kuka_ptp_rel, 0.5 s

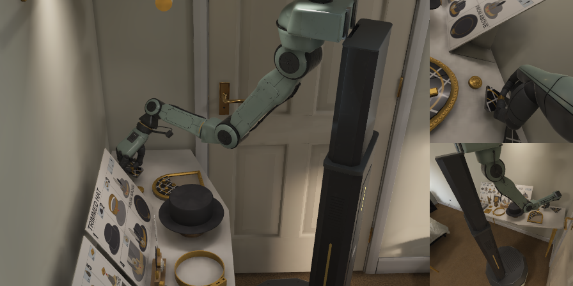R joints 9 28 66 40 -81 -84, 695 40 47, 14 3 -99, 33 94 7, 0, tips 23 41 128, 24 68 131, 8 53 76, -13 50 69. Torso joints 688. Base. Camera -351 1535 1307, 35 -77 -53, -91 -42 0

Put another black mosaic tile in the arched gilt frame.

PTP_REL {A1 -1.64, A2 -16.43, A3 24.72, A4 -15.39, A5 11.78, A6 35.49}
GRIP(0.3)
SET_thumb({thumb_x 0.5, thumb_y 1.2, thumb_z -0.6})
SET_index({index_x 0.7, index_y -2.5, index_z -0.6})
SET_ring({ring_x 0.0, ring_y 0.6, ring_z -1.0})
